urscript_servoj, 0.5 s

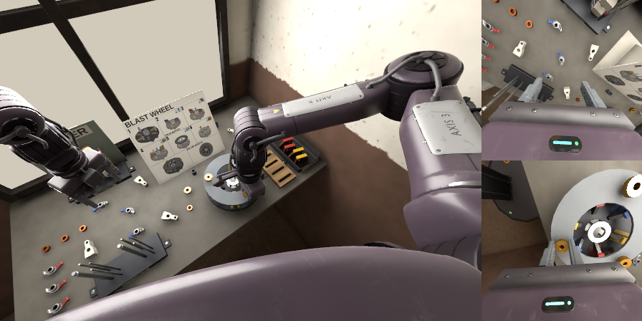R joints 91 30 -110 114 -72 -7 66, 382 -90 905, 0 0 -100, 96 27 0, 26. L joints 121 60 -131 112 -72 9 12, 437 306 985, 0 0 -100, 81 -59 0, 78. Torso joints 781. Base. Camera 126 -14 1480, 55 -12 -83, -21 -98 0
servoj([1.5945, 0.5268, -1.9213, 1.9830, -1.2484, -0.1196, 1.1601]) # right
rq_move(195) # right
servoj([2.1111, 1.0453, -2.2864, 1.9561, -1.2510, 0.1485, 0.2107]) # left
rq_move(74) # left
set_torso([0.781])
set_base([0.000, 0.000, 0.0000])

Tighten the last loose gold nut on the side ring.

servoj([1.5943, 0.5266, -1.9142, 1.9840, -1.2576, -0.1166, 2.3059]) # right
rq_move(255) # right
servoj([2.1160, 1.0458, -2.2849, 1.9571, -1.2561, 0.1522, 0.2109]) # left
set_torso([0.778])
set_base([0.000, 0.000, 0.0003])
